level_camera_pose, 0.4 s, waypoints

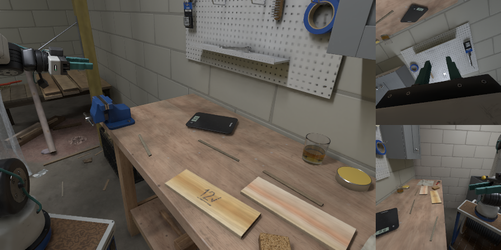R -351 176 822, 79 18 59, -57 -15 81, 38. Camera 509, 0 45 89, 100 0 0
R412544455579518559443485581038

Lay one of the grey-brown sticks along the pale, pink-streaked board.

R424560463581547535482462591038
